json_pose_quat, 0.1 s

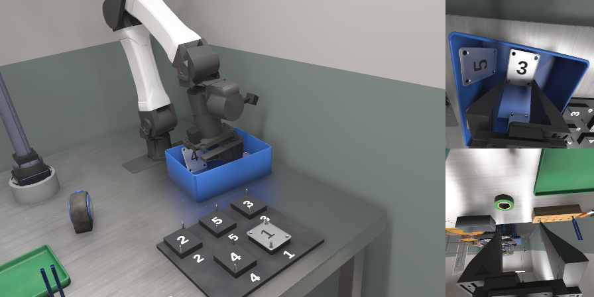R 306 -302 122, 64 4 -77, -13 99 -6, 75. L 266 380 35, 1 12 -99, 99 -14 -1, 50. Camera 910 -135 476, -71 54 -45, 63 77 -8
{"right": {"position": [0.306, -0.302, 0.122], "rotation": [0.342, -0.073, 0.937, -0.006], "gripper": 0.075}, "left": {"position": [0.266, 0.380, 0.035], "rotation": [0.043, -0.752, -0.656, -0.045], "gripper": 0.050}}

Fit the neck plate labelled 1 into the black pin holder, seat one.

{"right": {"rotation": [0.342, -0.074, 0.937, -0.006]}, "left": {"position": [0.267, 0.380, 0.037], "rotation": [0.043, -0.753, -0.656, -0.045], "gripper": 0.040}}
